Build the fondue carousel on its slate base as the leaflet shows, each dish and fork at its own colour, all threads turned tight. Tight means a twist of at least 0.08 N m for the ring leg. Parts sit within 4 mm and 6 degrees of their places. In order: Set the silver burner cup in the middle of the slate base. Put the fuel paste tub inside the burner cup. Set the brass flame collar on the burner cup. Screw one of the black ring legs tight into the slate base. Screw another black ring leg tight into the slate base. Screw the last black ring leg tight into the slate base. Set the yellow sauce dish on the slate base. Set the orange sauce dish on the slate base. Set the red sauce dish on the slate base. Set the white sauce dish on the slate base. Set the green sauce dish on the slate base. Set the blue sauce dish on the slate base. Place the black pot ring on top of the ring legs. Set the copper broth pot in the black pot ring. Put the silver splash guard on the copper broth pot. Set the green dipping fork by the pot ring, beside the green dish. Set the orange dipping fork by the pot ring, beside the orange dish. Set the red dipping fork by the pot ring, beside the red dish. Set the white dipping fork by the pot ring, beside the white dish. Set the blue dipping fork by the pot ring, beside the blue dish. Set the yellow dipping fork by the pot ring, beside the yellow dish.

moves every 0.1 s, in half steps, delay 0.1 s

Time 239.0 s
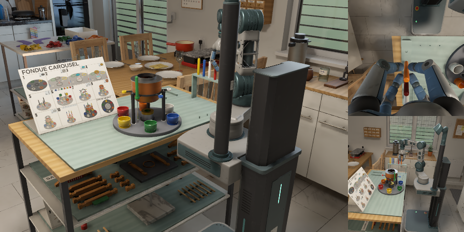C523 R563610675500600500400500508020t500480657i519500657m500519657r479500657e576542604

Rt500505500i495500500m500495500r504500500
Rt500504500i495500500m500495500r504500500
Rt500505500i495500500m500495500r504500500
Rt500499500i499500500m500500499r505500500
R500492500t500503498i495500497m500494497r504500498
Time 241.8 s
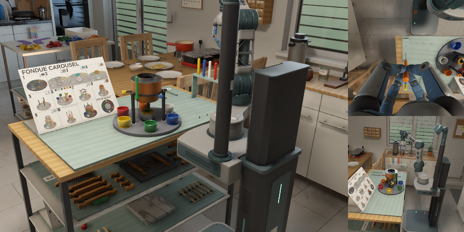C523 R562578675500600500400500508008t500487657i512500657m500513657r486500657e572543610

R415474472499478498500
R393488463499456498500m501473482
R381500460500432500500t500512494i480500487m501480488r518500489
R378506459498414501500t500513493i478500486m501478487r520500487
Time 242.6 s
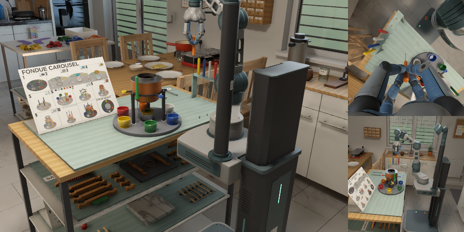C523 R521573661501600501425501434007t500487656i512500657m500513657r486500656e559542610

R375500463500410500500t500516491m501473483
R377496462500420500500
R388494466499446503500
R404496471499474503500
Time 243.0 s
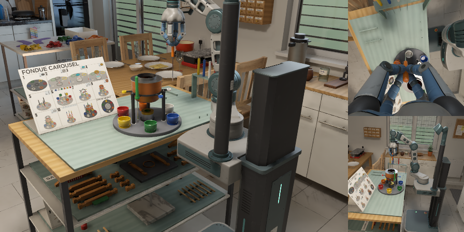C523 R496573653501600501479501402007t500487656i512500657m500513657r486500656e546543614

R430498479499492503500
R453500485t500514492i476500484m501476485r522500486
R477502494t500511495i480500488m501481489r518500490
R490502498m501481489
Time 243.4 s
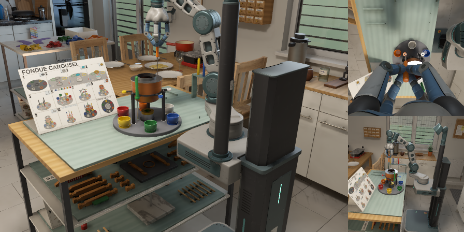C523 R480573648500600501492501400007t500487656i512500657m500513657r486500656e534545616

R496502500m501481489
Rm501481489r518500489
hold
hold
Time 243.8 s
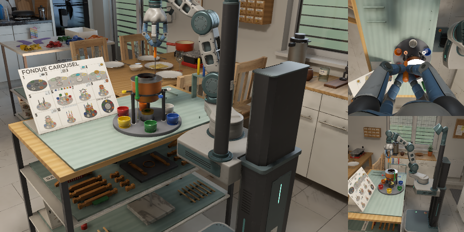C523 R478573647499600501491501400008t500486657i512500657m500513657r486500657e533545616

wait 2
Rt500512494m501481489
Rm501481489
Rm501481489
Rm501481489
Rm501481489
R500504500m501481489
R502512504m501481489
R504514503m501481489
R502512504m501481489
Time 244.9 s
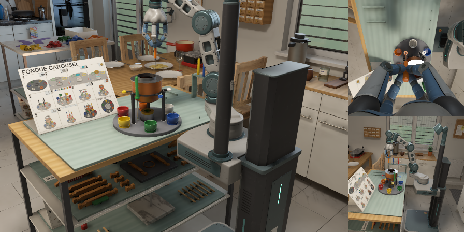C523 R478574647499600501491500400008t500487657i512500657m500513657r486500657e533545616

R500508500m501481489
Rm501481489
Rm502481489
Rm502481489
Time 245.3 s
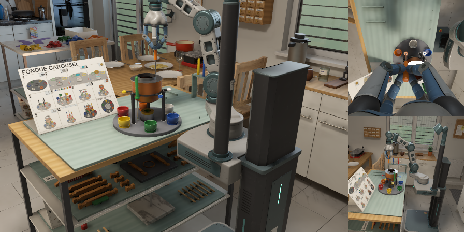C523 R479576648499600501491501400008t500487657i512500657m500513657r486500657e535545616

Rm502481489
Rm502481489
Rm502481489
Rm502481489
Rm502481489
Rm502481489
Rm502481489
Rm502481489
R500508500m502481489
R500516500m502481489
R500522500m502481489
R500522500m502481489
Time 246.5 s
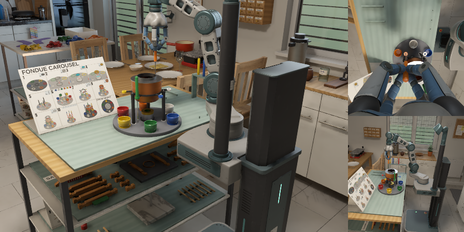C523 R479578648499600501491500400008t500487657i512500657m500513657r486500657e535545616

R500516500m502481489e509504505
R500508500m502481489
R501504502m502481489
Rm502481489
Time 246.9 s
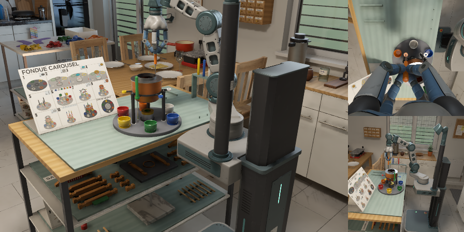C523 R479581648499600501491501400008t500487657i512500657m500513657r486500657e537545616

Rm502481489
Rm502481489
Rm502481489
Rm502481489
Rm502481489
R500506500m502481489
R499516498m502481489
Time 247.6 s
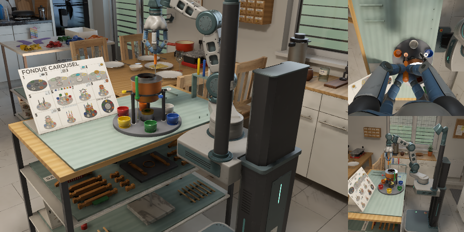C523 R478581648499600501491501400008t500487657i512500657m500513657r486500657e537545616

R499538498m502481489
R498562501499500498500m502481489
R498578501t501513493i478500486m502480488r519500488
R497582499t501514492i476500485m502477486r522500487
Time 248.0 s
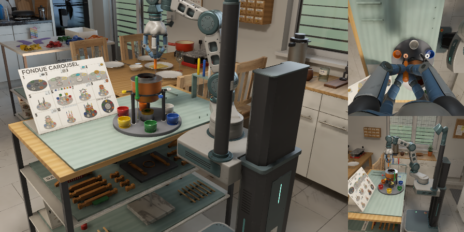C523 R478589648500600500491500400008t500487657i512500657m500513657r486500657e540545616

R499572498t501516490i473500482m502475483r524500484
R500552500t501517490i472500481m502473483r526500483
R500532500m502473483
R500516500m502473483
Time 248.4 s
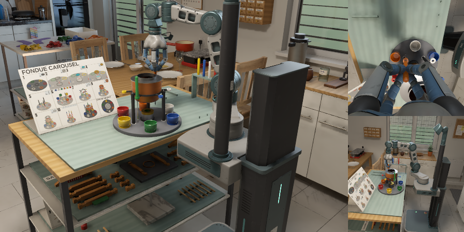C523 R478604648500600500491500400007t500487656i512500657m500513657r486500656e542545615

R500508500t501514492i475500484m502477485r522500486
Rt501511495i480500488m502481489r518500490
Rm502481489
Rt501513493i477500485m502478487r520500488
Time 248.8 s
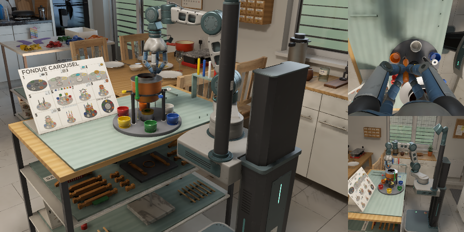C523 R478606648500600500491500400007t500487657i512500657m500513657r486500656e542545615

Rt501515491i474500483m502476485r523500485
Rt501517490i472500481m502473483r526500483
Rm502473483
Rt501516491m502473483
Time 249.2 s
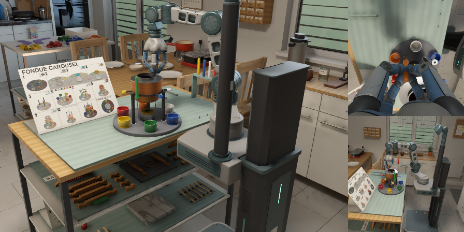C523 R478606648500600500491500400007t500487656i512500657m500513657r486500656e542545615

Rt501513493i477500485m502478487r521500488
Rt500508496i486500492m502487493r512500493
R500500500t500502499i497500498m500497498r503500498
R500498500t500499500i501500500m500501500r499500500
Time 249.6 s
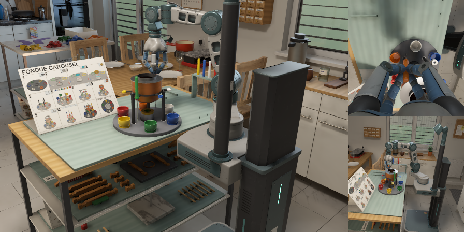C523 R478606648500600500491500400008t500487657i512500657m500513657r486500657e542545615

Rt500497500i503500500m500503500r497500500
Rt500496500i504500500m500504500r496500500
R500500500
Ri504500500m500503500r498500500
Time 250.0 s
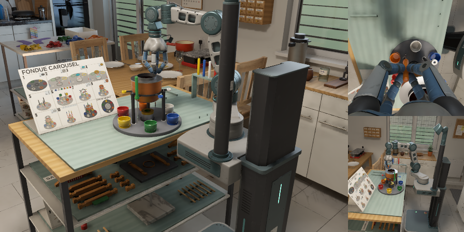C523 R478606648500600500491500400014t500484657i516500657m500516657r483500657e542545615

Rt500498500i503500500m500503500
R500492500i503500500r499500500
R500478500
R500460500t500499501r499500501
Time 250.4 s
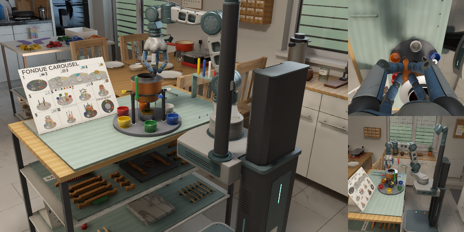C523 R478605648500600500491500400021t500481657i520500657m500520657r481500657e542545615

R503448501t500497501i503500500m500503500r497500501
R523446511500502500500t500494500i505500500m500505500r494500500
R552450524500506500500t500495500r495500500
R583464538500526500500
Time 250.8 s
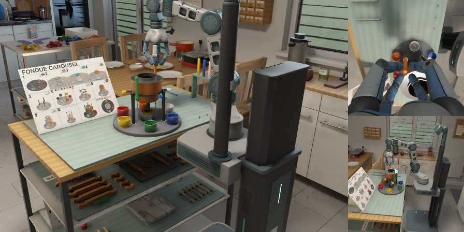C523 R481595649500600500490500400028t500477657i523500657m500523657r477500657e542544615

R602478546500554500500
R612492552499576498500e564496495
R615500553499588498500e562498494
R618508554499592498500
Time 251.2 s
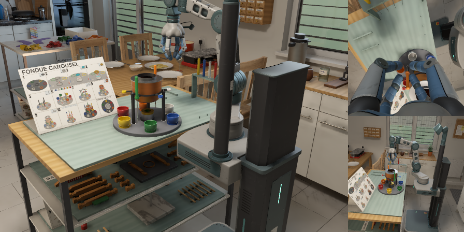C523 R502591659500600500451500413031t500475658i525500658m500525657r475500657e554543614

R615512553500594500500
R613508554500594500500
R616502555502592499500
R616498555501584497500
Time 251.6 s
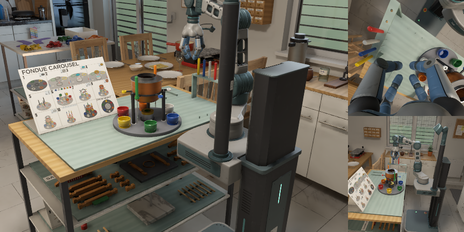C523 R526592670499600500407499463032t500475658i525500658m500525657r475500657e564543611

R615496553499572498500
R606500548500550500500
R592510542502524499500
R563522529
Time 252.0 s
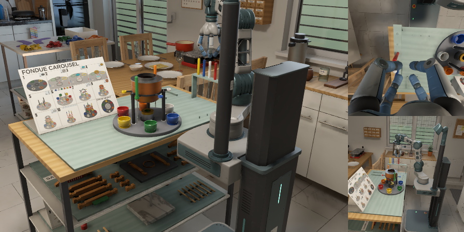C523 R549592681500600500400500507032t500475658i525500658m500525657r475500657e569543613

R535528516
R512524507500500500500
R505514502
R501506502e508502503
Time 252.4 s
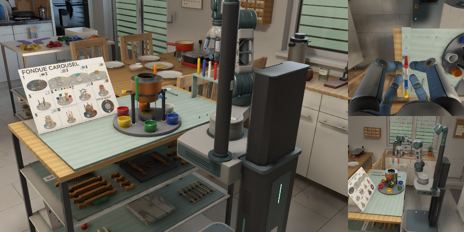C523 R556597684500600500400500509032t500475658i525500658m500525657r475500657e572544615

hold
hold
hold
hold
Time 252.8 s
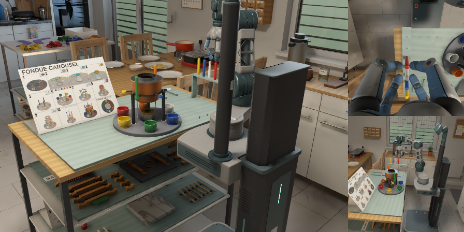C523 R556598684500600500400500509032t500475658i525500658m500525657r475500657e573544615

hold
hold
R499512498
R498526496
R498542496
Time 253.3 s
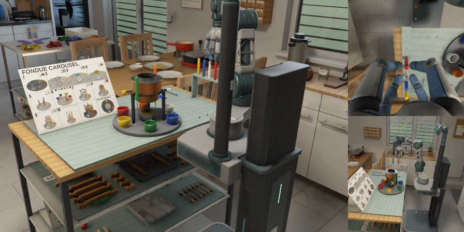C523 R556599684500600500400500508032t500475658i525500658m500525657r475500657e573544615

R498552496t500505500i495500500m500495500r505500500
R499548498
R499534498t500505500i495500500m500495500r505500500
R500518500t500505500i495500500m500495500r505500500
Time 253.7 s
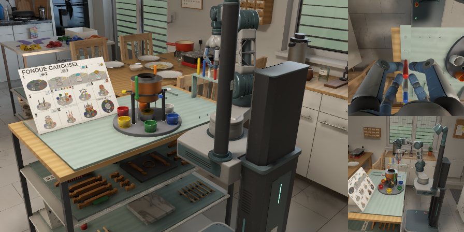C523 R555609683500600500400500508024t500479658i521500658m500521658r478500657e573544614

Rt500505500i495500500m500495500r505500500
Rt500505500i495500500m500495500r505500500
Rt500505500i495500500m500495500r505500500
Rt500505500i495500500m500495500r505500500
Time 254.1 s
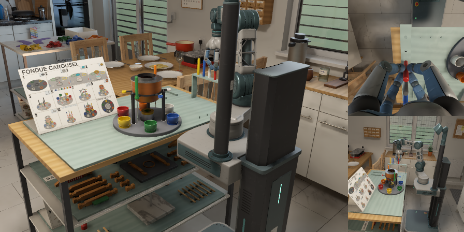C523 R555610683500600500400500508013t500484658i516500658m500516658r484500658e574544614

Rt500501500i495500500m500499500r505500500
Rt500504498i494500497m500493497r506500497
R500494500t500511493i483500490m500483490r517500490
R500480500t500518489i474500483m500473483r526500483
R500456500t500519488i473500481m500472481r527500481
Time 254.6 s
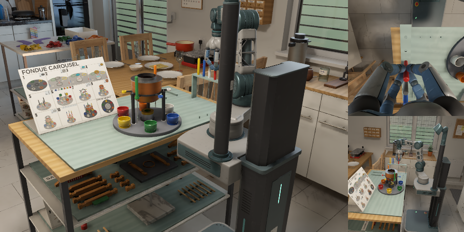C523 R555610683500600500400500508009t500486658i514500658m500514658r486500658e574544614

R500432500m500473482
R500428500t500517490
R499440498e483498506
R500460500
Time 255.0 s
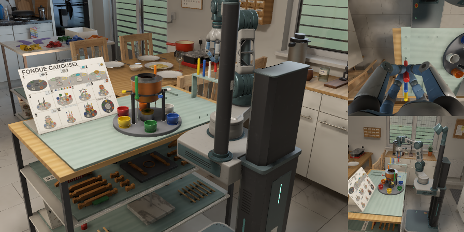C523 R555598683500600500400500508007t500488657i513500657m500514657r487500657e572544614

R498476501
R500490500
hold
hold
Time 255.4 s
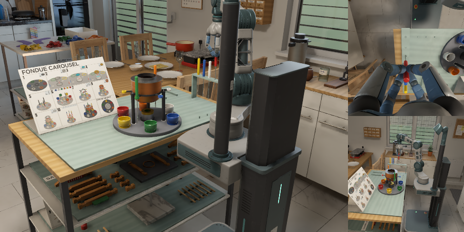C523 R555592683500600500400500508007t500488657i513500657m500514657r487500657e570543615

R500500500
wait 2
R497488499
R496474497
R496458497
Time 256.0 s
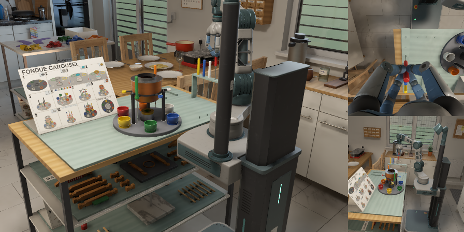C523 R555591683500600500400500508007t500488657i513500657m500514657r487500657e570543615

R497448499
R497444499
R495444498
R480452492499498498500
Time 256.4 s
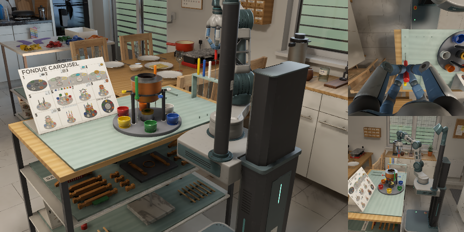C523 R555581683500600500400500509007t500488657i513500657m500514657r487500657e568544618

R459462484499496498500
R431474472500484500500
R406486461500468500500
R390496453500448500500
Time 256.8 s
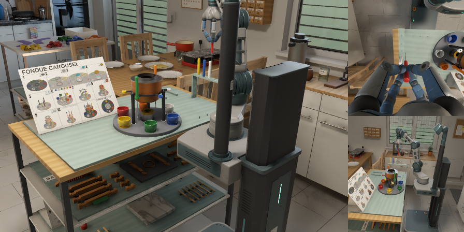C523 R547573680500600500400500504007t500488657i513500657m500514657r487500657e564544620

R384500454500430500500
R384502454502420499500
R382504455503416501500
R381504456501416502500
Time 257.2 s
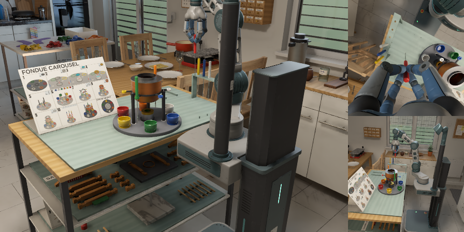C523 R524573670501600501409501459007t500488657i513500657m500514657r487500657e556543617

R381502458501418502500
R381502458501418502500
R382500455501418502500
R384498454501426502500
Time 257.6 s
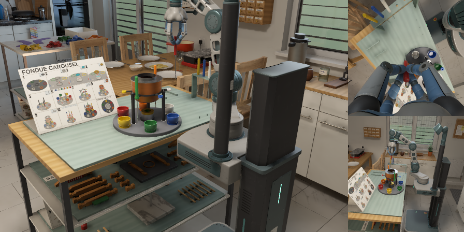C523 R499573661500600503448502415007t500488657i513500657m500514657r487500657e546544617

R384498454501438502500
R385496451501462502500e412518507
R388496448501482502500
R400496451
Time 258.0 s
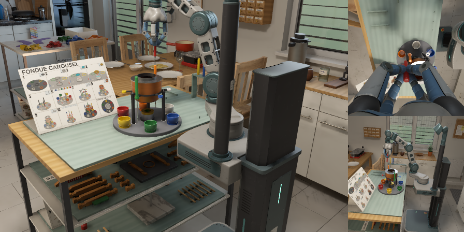C523 R475573651498600503489502401007t500488657i513500657m500514657r487500657e529547619

R416498456e429504477
R440500469e450498475
R463500478e471500481
R481502489501500502500e488502493
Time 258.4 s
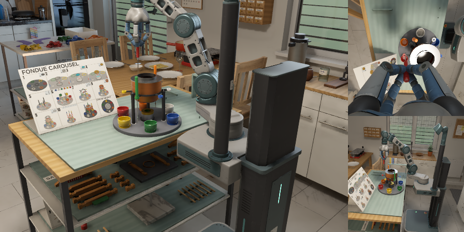C523 R457572642497600503492503400007t500488657i513500657m500514657r487500657e513548616

R491504495
hold
hold
hold
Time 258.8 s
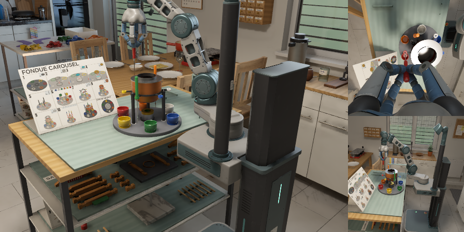C523 R454573641497600503492503400007t500488657i513500657m500514657r487500657e511548615

hold
R500500500
Rt500516491m500472481
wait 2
R499508498
R497514499
R498514501
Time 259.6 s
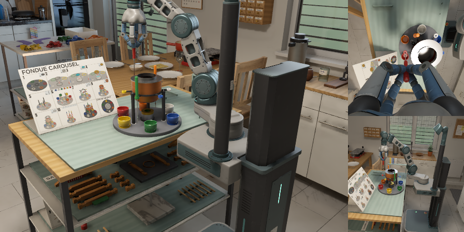C523 R454574641497600503492503400007t500487657i513500657m500513657r487500657e512548615

R499510503
hold
hold
hold
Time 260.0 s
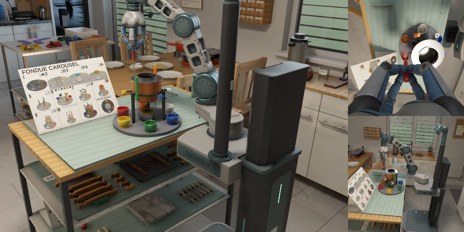C523 R454576641497600503492503400007t500487657i513500657m500513657r487500657e513548615

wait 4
R500508500
R500516500
R501522502
R501522502
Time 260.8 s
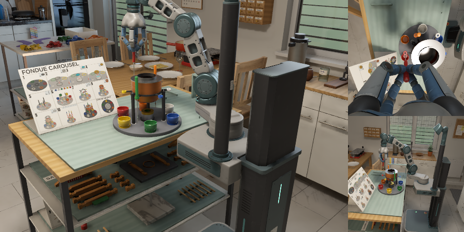C523 R454578641497600503492503400007t500487657i513500657m500513657r487500657e514548615

R498516501
R500510500
hold
hold
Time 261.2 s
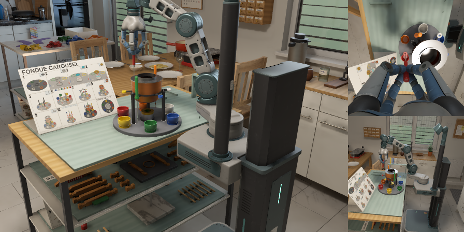C523 R454581641497600503492503400007t500487657i513500657m500513657r487500657e516547615

R500500500
hold
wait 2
R498510501
R497526504497500499500
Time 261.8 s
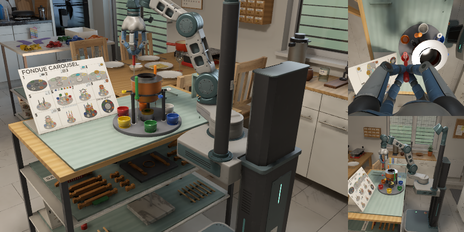C523 R454581641497600503492503400007t500487657i513500657m500513657r487500657e516547615

R495550507496500495500
R492570511496500495500
R493582508498500496500
R496580506499500498500
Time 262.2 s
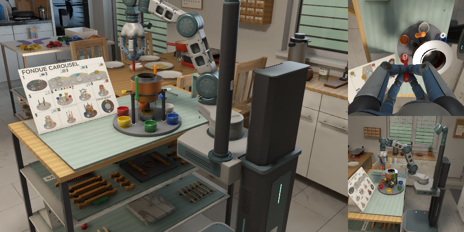C523 R452591642499600501492501400007t500487657i513500657m500513657r487500657e517548616

R500562504
R499542503e510510515
R500524500e508512516
R503512501e506510513
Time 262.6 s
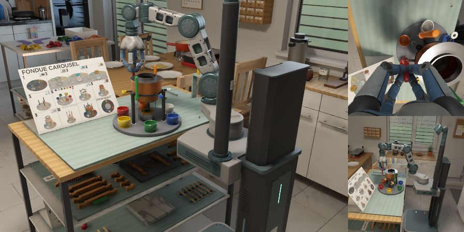C523 R452604643500600500492500400007t500487657i513500657m500513657r487500657e519549618

R500506500e504502503
R499504498
hold
hold
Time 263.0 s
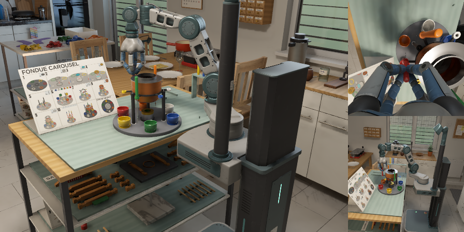C523 R452606643500600500492500400007t500487657i513500657m500513657r487500657e519551619

hold
hold
hold
hold
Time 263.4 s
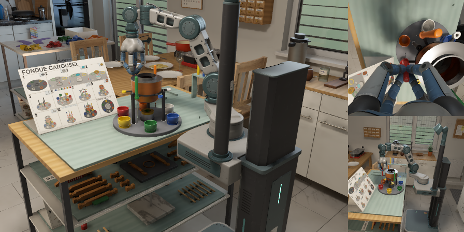C523 R452606643500600500492500400007t500487657i513500657m500513657r487500657e519550619

hold
hold
R500498500t500508496i486500492m500485492r514500492
Rt500501500i499500500m500499500r501500500
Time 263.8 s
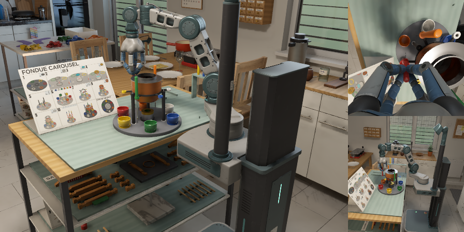C523 R452606643500600500492500400007t500487657i513500657m500513657r487500657e519550619

Rt500498500i502500500m500502500r498500500
Rt500496500i504500500m500504500r496500500
Rt500494499i505500499m500505499r495500499
Rt500494500i506500500m500505500r495500500
Rt500496500i504500500m500503500
